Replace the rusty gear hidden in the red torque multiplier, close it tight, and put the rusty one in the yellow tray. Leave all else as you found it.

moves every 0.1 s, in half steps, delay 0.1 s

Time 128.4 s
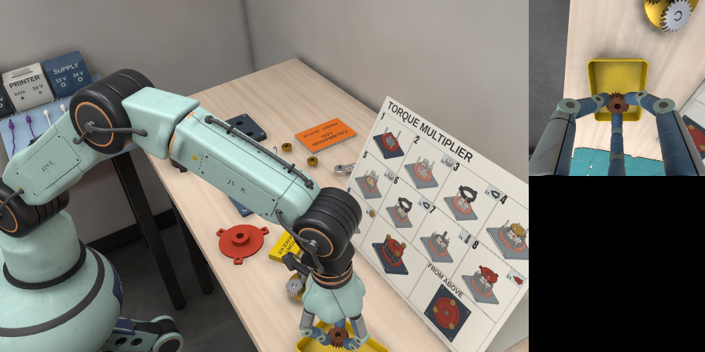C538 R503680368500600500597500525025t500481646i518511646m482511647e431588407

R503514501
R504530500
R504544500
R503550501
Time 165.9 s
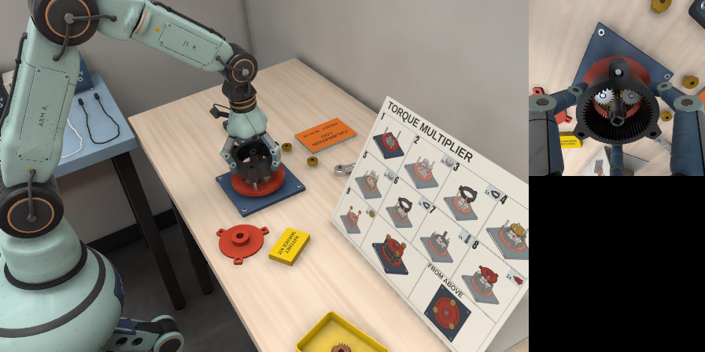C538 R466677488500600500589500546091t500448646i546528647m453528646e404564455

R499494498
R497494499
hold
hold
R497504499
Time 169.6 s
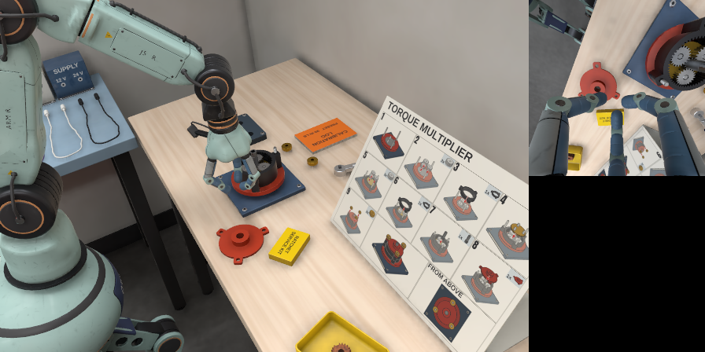C538 R459668452500600501590500545024t500475643i515509641m485509641e389555442

R489548443
R493546465498502501500
R496542479
R498530489
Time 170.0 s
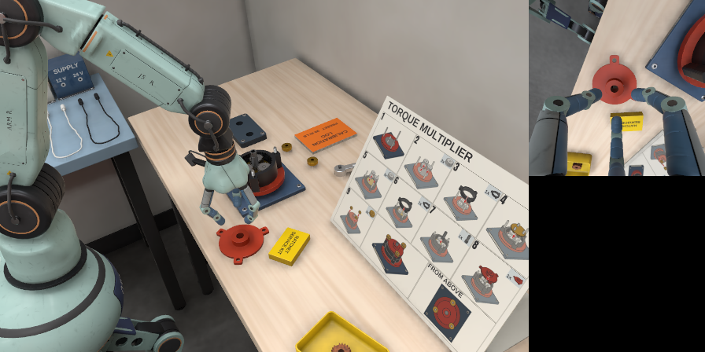C538 R457678442500600501590500543049t500467647i528516647m472516646e392556441

R498518497
R498510501
hold
hold
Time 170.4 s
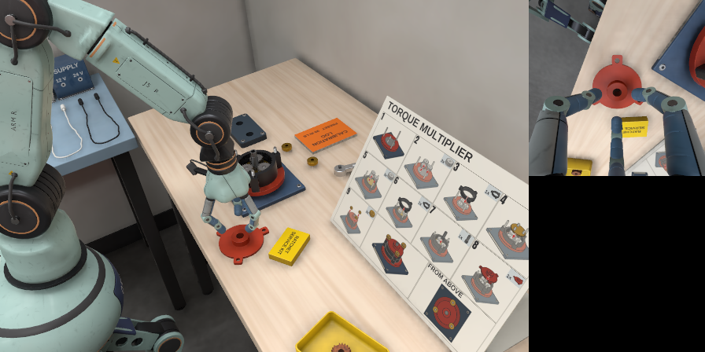C538 R457681441500600500590500543050t500467647i528516647m471516647e395557441

hold
R500512500
R502526499499500498500
R503536501
R501542502
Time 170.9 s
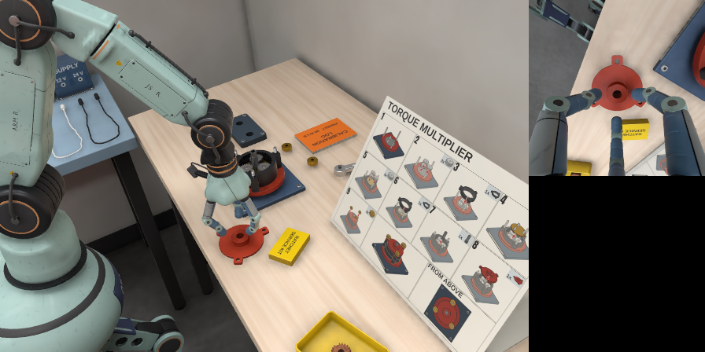C538 R457684441500600500590500543050t500467647i528516647m471516647e397558441

R500534500
R499522498
hold
hold
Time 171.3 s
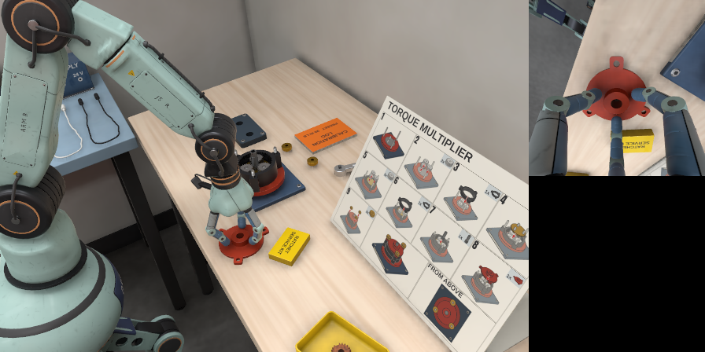C538 R457691441500600500590500543050t500467647i528516647m471516647e402560441

hold
Rt500505500i495497500m504498500
hold
Rt500505500i495497500m504498500
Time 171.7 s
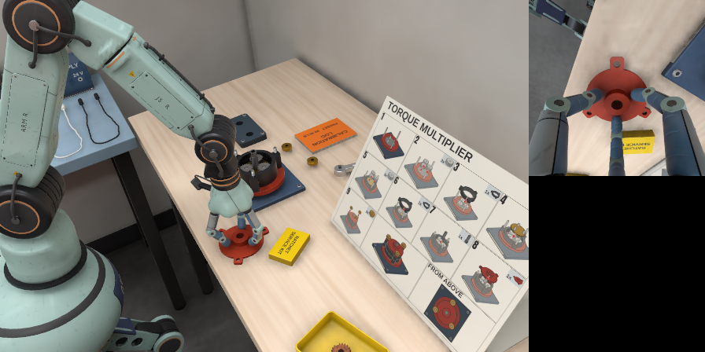C538 R457691441501600500590500543045t500469647i526515647m473515647e402561441

Rt500505500i495497500m504498500
Rt500505500i495497500m504498500
Rt500501500i495497500m504498500
Ri500500499m504498500
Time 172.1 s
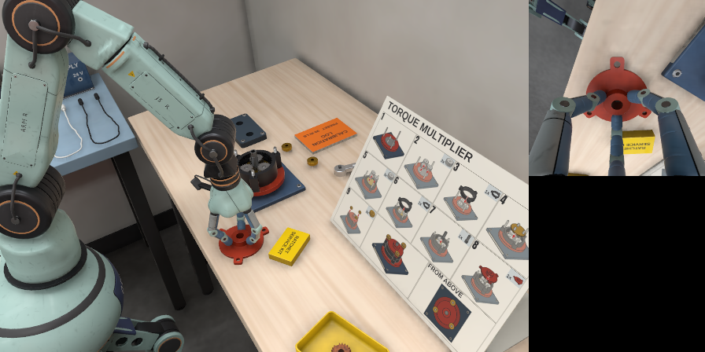C538 R457691441501600500590500543036t500474647i522513647m477513647e402560441

Rt500506498i493496497m505497498
R500502500t500517493i480489490m517490491
Rt500522490i474485485m523487486
Rm522487487
Rt500520491i475486486
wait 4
R503500501
hold
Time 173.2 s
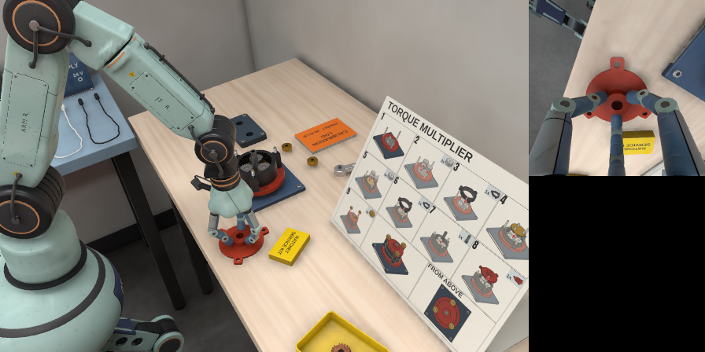C538 R457691441500600500590500543032t500475646i521512646m479512646e403561441

Rt500521491i474485485m524487487
Rt500520491i476485486m522488488
hold
R501498502
R501486502
R500472500t500521491i474484485m524487487
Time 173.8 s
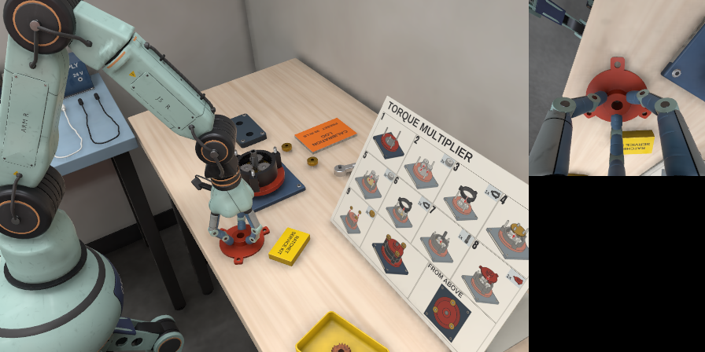C538 R457691441500600500590500543032t500476646i521512646m479512646e403561441

R499460498t500523489i471483482m527485484
R500448500t500526487i469481479m529484481
R501438506t500526486i467480477m531483479
R502432515
